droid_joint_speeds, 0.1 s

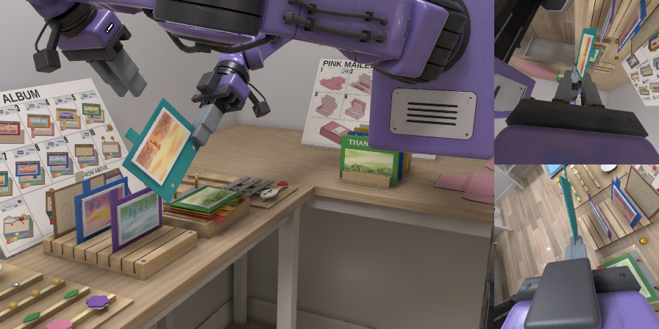R joints 100 34 71 115 -79 -31 25, 439 77 179, 13 73 -67, 90 -37 -24, 1. L joints 110 64 77 94 -8 -105 -39, 476 231 286, -21 -61 -76, 97 -23 -9, 22. Torso joints 805. Base. Camera -8 974 400, 35 -90 -26, -93 -37 1

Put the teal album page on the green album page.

[0.04, 0.24, 0.06, 0.19, 0.11, -0.01, -0.37, 1.00, 0.00, 0.00, 0.00, -0.01, 0.00, 0.00, -0.01, 0.77, 0.000, 0.000, 0.000, 0.00]
